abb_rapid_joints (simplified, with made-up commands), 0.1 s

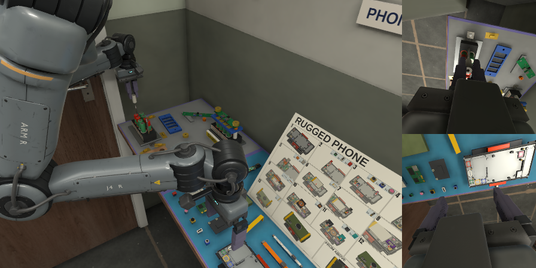R joints -29 -9 17 124 7 -94 -27, 240 -330 926, 0 0 -100, 0 -100 0, 94. L joints -24 -6 19 125 12 -101 58, 263 355 956, 0 0 -100, 100 0 0, 15. Torso joints 607. Base. Camera 0 -640 1497, 40 69 -60, 86 -51 -2
T_ROB_R: MoveAbsJ [-29.3,-9.4,17.2,124.3,7.1,-93.7,-26.6], v10, fine, tool0;
T_ROB_R: g_MoveTo 94.0;
T_ROB_L: MoveAbsJ [-23.8,-6.3,19.1,125.0,11.9,-100.8,58.3], v10, fine, tool0;
T_ROB_L: g_MoveTo 15.0;
Set_torso [607.2];
Set_base [0.0,0.0,0.0];

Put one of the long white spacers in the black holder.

T_ROB_L: MoveAbsJ [-23.8,-6.3,19.0,124.4,11.9,-100.1,58.4], v30, fine, tool0;
T_ROB_L: g_MoveTo 12.2;
Set_base [0.0,0.1,0.0];
